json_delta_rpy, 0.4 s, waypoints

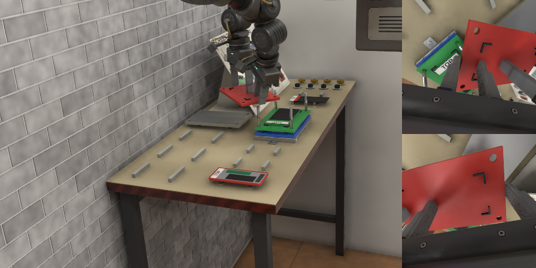R 544 -25 138, -4 4 -100, 76 -65 -6, 110. L 442 59 136, 31 -26 -92, 70 -59 40, 27. Base. Camera -207 1362 569, 52 -78 -35, -85 -53 -9

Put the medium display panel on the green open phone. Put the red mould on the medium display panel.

{"right": {"position": {"x": -54.0, "y": -20.9, "z": -0.8}, "rotation": {"roll": 0.7, "pitch": 0.7, "yaw": -17.6}}, "left": {"position": {"x": -17.3, "y": -1.8, "z": 0.4}, "rotation": {"roll": -1.0, "pitch": -1.1, "yaw": -17.9}, "grip": 0.23}}
